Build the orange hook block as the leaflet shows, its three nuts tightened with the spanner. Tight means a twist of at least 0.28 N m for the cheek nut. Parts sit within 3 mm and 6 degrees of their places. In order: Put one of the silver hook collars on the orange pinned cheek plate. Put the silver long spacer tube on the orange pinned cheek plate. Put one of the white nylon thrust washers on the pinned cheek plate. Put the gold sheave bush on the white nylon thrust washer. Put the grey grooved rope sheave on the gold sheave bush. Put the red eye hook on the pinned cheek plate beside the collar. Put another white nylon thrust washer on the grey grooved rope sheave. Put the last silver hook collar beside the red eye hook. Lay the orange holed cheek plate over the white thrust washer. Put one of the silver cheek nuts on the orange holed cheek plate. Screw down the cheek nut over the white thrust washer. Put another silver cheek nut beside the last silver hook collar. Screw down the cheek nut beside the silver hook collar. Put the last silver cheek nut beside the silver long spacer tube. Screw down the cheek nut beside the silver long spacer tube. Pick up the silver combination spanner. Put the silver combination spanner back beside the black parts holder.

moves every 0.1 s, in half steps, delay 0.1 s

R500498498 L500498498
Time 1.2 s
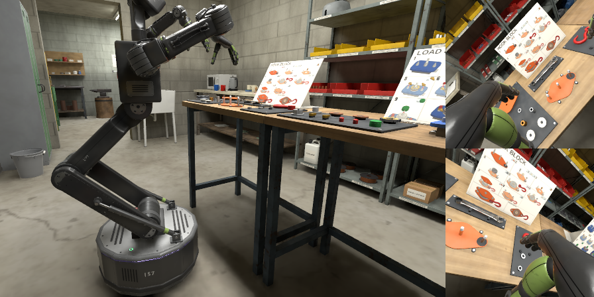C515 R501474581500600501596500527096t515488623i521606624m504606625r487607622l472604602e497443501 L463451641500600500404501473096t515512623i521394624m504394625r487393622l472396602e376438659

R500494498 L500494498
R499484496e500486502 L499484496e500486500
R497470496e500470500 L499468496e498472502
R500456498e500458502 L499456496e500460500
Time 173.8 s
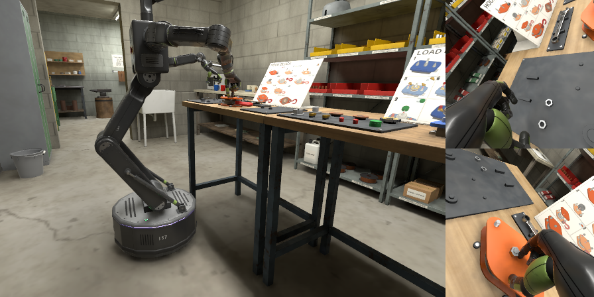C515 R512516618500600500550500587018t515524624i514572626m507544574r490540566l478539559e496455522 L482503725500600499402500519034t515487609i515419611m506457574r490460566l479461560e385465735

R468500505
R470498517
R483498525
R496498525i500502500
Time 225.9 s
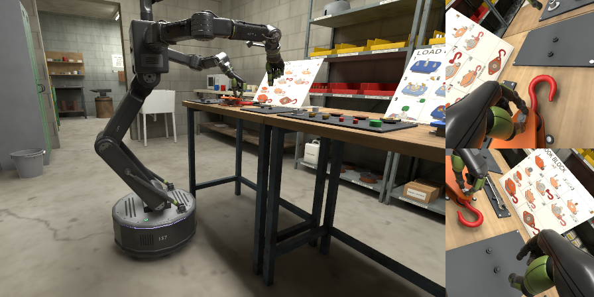C515 R559498553500600501540499592014t515526624i515568625m506544574r490540566l479539560e482449502 L523518610499600501401499514000t506465625i525445624m507456575r490459566l479460560e455469676

Lt494502500i506495501
Lt498503499i502494500
Lt505506499i495492500
Lt512508499i488491500
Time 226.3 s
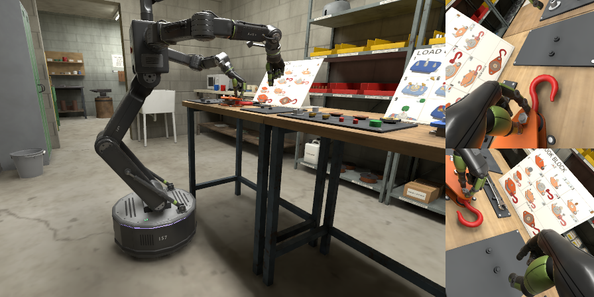C515 R559499553500600501540499592014t515526624i515568625m506544574r490540566l479539560e482449502 L524518611499600502401499514003t500467625i530441625m507456575r490459566l479460560e455469676

Lt515507500i486494500
Lt511502500i490500500
Lt506493499i496507499
Lt502486497i500514497
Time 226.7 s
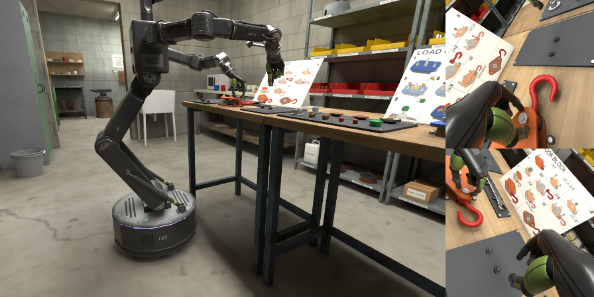C515 R559498553500600501540499592014t515526624i515568625m506544574r490540566l479539560e482449501 L524518610499600502401499514015t515474625i516433625m507456575r490459566l479460560e455469676

Lt501484497i502515497
Lt497487497i502513497
Li503512496
Lt497487497i503513496
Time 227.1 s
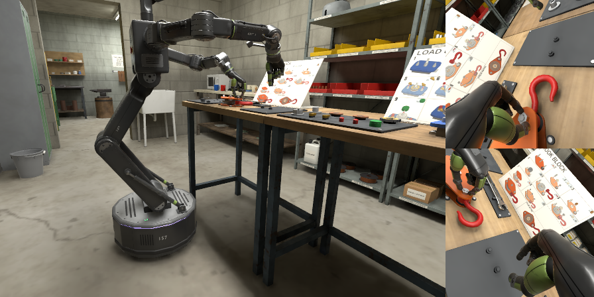C515 R559498553500600501540499592014t515526624i515568625m506544574r490540566l479539560e482449501 L524518610499600501401499514007t515469624i515439625m507456575r490459566l479460560e455469676

Lt497486497i504513496
Lt497485497i504513496
Li504514496
Lt499484497i503514496
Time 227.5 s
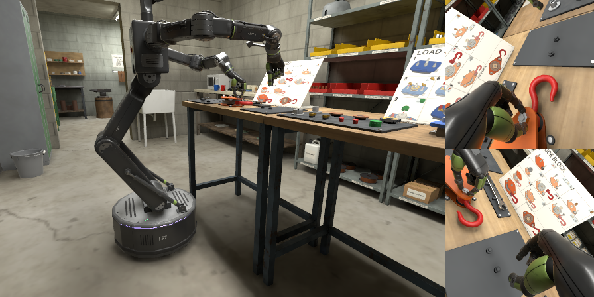C515 R559498553500600501540499592014t515526624i515568625m506544574r490540566l479539560e482449501 L524518610499600502401499514005t511467625i521440625m507456575r490459566l479460560e455469676

Li501514496
Lt500484497
Lt493498499i504500500
Lt491500499i505498500
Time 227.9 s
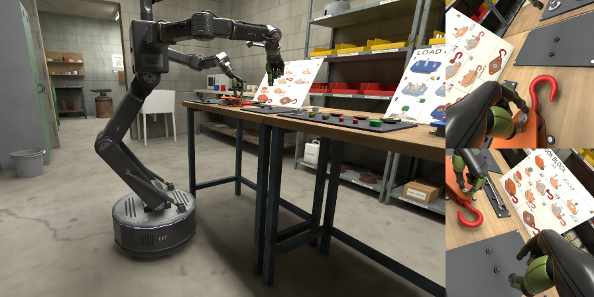C515 R559498553500600501540499592014t515526624i515568625m506544574r490540566l479539560e482449502 L524518610499600502401499514002t507466626i526443626m507456575r490459566l479460560e455469676

Lt493502499i504496500
Lt501505500i498493500
Lt509508500i491491500
Lt515507500i486493500
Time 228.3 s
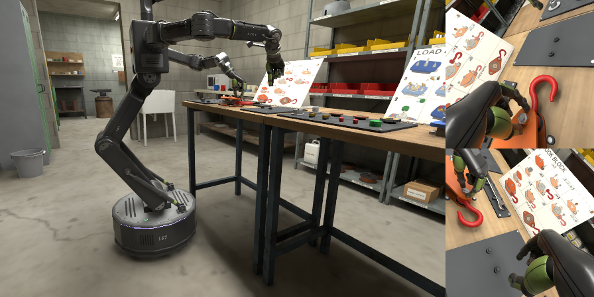C515 R559499553500600501540499592014t515526624i515568625m506544574r490540566l479539560e482449501 L524518610499600502401499514006t502468625i528438625m507456575r490459566l479460560e455469676

Lt513504500i488497500
Lt509497499i494504499
Lt503489498i499511498
Lt502484497i502516497
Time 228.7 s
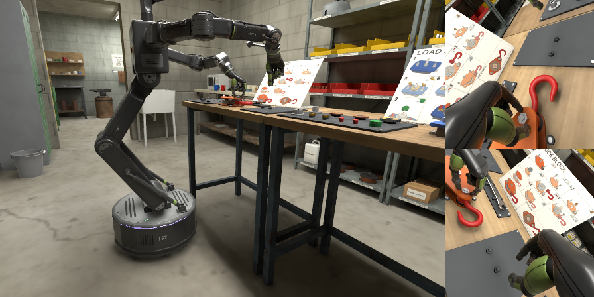C515 R559498553500600501540499592014t515526624i515568625m506544574r490540566l479539560e482449501 L524518610499600502401499514011t516471624i515435625m507456575r490459566l479460560e455469676

Lt497487497i502514497
hold
Lt496487497i503513496
Li504513495
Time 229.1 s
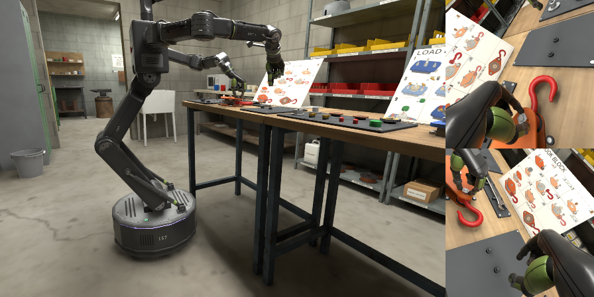C515 R559498552500600501540499592014t515526624i515568625m506544574r490540566l479539560e482449501 L524518610499600501401499514007t515469625i516438625m507456575r490459566l479460560e455469676

Lt496486496i504513495
Lt496485497i504513496
Lt496484497i503513496
Lt497484497
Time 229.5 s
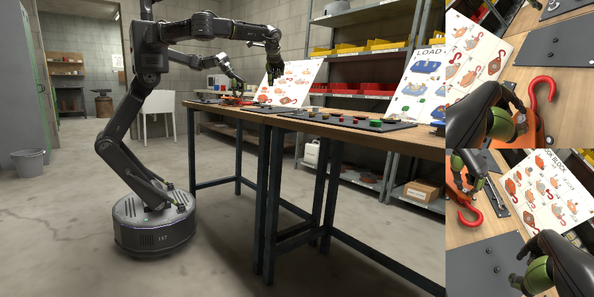C515 R559498553500600501540499592014t515526624i515568625m506544574r490540566l479539560e482449501 L523518610499600501401499514003t513467625i522442625m507456575r490459566l479460560e455469676

Lt497484497i499512497
Lt499489498i500505499
Lt494495499i504496502
Lt489501499i508489503
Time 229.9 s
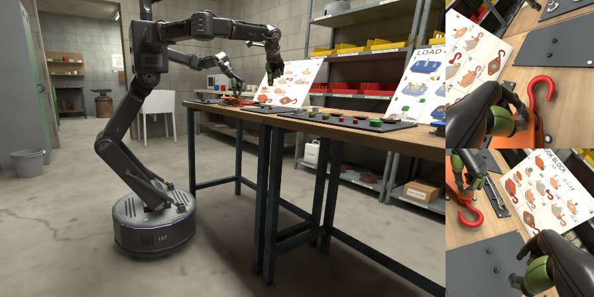C515 R558498553500600501540499592014t515526624i515568625m506544574r490540566l479539560e482449502 L523518609499600501401499514000t511465626i524452622m507456575r490459566l479460560e455469676

Lt488502498i507488502
Lt496503498i502489501
Lt505507499i493491500
Lt512508500i488492501
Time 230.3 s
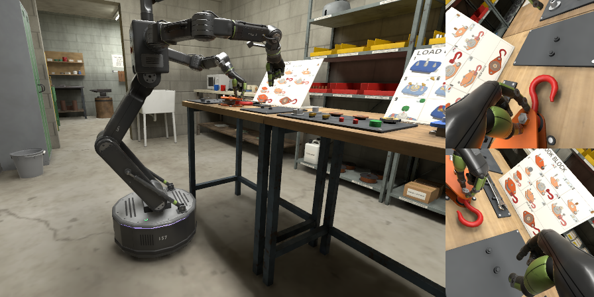C515 R559499553500600501540499592014t515526624i515568625m506544574r490540566l479539560e482449502 L524518611499600502401499514005t501467625i530439625m507456575r490459566l479460560e455469676

Lt513506500i488495500
Lt500499500i500501500
Lt503501500i497499500m499501500r500501500l500501500
Lt502501500i497499501
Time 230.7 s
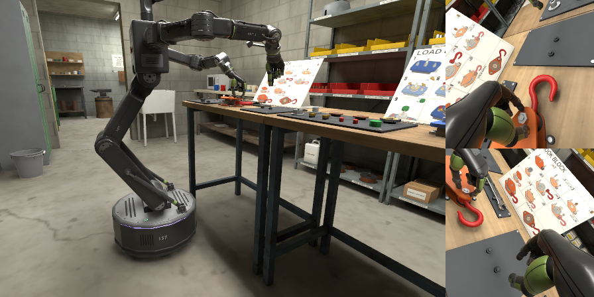C515 R559498553500600501540499592014t515526624i515568625m506544574r490540566l479539560e482449501 L524518610499600502401499514013t511472625i520434625m507456575r490459566l479460560e455469676

Li495498500
Lt503502500
L496494501t501501500i498500500
L496476503i499500500e506482499
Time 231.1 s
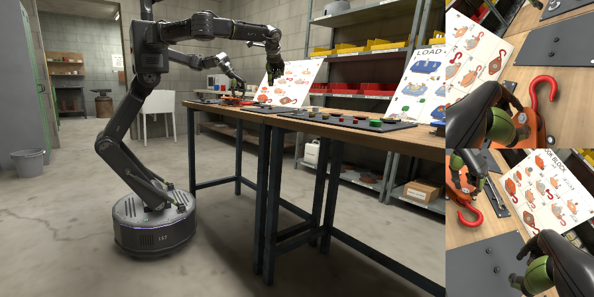C515 R559498553500600501540499592014t515526624i515568625m506544574r490540566l479539560e482449501 L524518610499600502401499514015t515475625i516432625m506456575r490460566l478460560e455469676

L495454509t500502500i499498500e507466507
L487442536e499456536
L475444566500498500500
L469464592500494500500
